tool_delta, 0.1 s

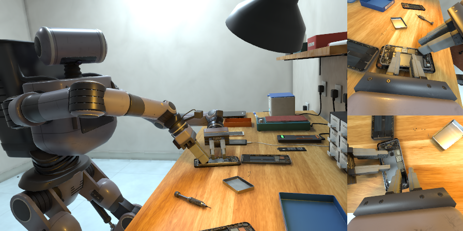R 78 305 808, 57 82 -10, -15 -1 -99, 21. L 134 314 852, -11 47 -88, -99 1 12, 28. Camera 339, -2 18 98, 100 9 0

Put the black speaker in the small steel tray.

R500500502501499500497 L483501507500496499500
